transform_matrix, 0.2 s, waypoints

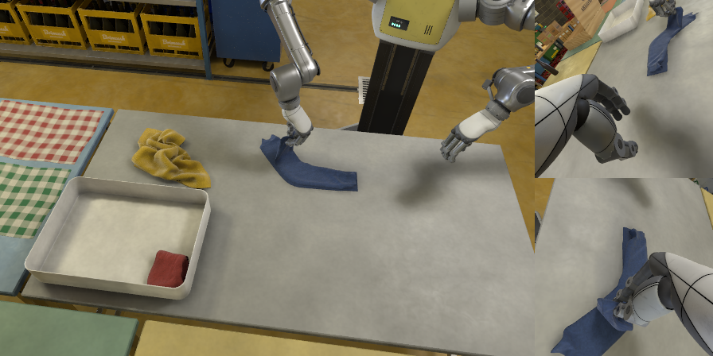R 647 -243 98, -6 -33 -94, 21 92 -33, 0, tips 17 42 135, 25 54 136, 4 51 135, -11 51 131. L 570 244 176, -1 0 -100, -76 65 0, 44, tips 14 -21 134, 25 -81 135, 7 -81 135, -11 -82 131. Base. Camera 1540 46 1065, -57 -24 -79, -40 92 1
right matrix: -0.975 0.214 -0.058 0.647 0.221 0.918 -0.328 -0.243 -0.017 -0.333 -0.943 0.098; gripper: 0.000; thumb: 0.017 0.042 0.135; index: 0.025 0.054 0.136; middle: 0.004 0.051 0.135; ring: -0.011 0.051 0.131
left matrix: -0.650 -0.760 -0.009 0.570 -0.760 0.650 -0.004 0.244 0.009 0.005 -1.000 0.176; gripper: 0.044; thumb: 0.014 -0.021 0.134; index: 0.025 -0.081 0.135; middle: 0.007 -0.081 0.135; ring: -0.011 -0.082 0.131
base: 0.000 0.000 0.000

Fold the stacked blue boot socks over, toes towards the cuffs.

right matrix: -0.996 0.083 -0.036 0.655 0.090 0.887 -0.452 -0.208 -0.005 -0.453 -0.891 0.106; thumb: 0.021 0.078 0.117; index: 0.019 0.033 0.126; middle: 0.005 0.040 0.129; ring: -0.011 0.051 0.132
left matrix: -0.650 -0.760 -0.009 0.570 -0.760 0.650 -0.005 0.245 0.010 0.004 -1.000 0.175; thumb: 0.013 -0.020 0.134; middle: 0.006 -0.081 0.135
